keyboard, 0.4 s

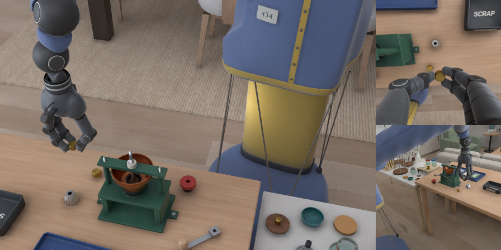R -294 794 817, 1 100 0, -93 1 36, 13, tips 0 -18 176, 15 17 178, -15 17 177. Camera 925, 0 67 74, 100 0 0

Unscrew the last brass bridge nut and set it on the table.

> a44 f67 w23 e14 x13 thumb 0 1 0 middle 0 1 0
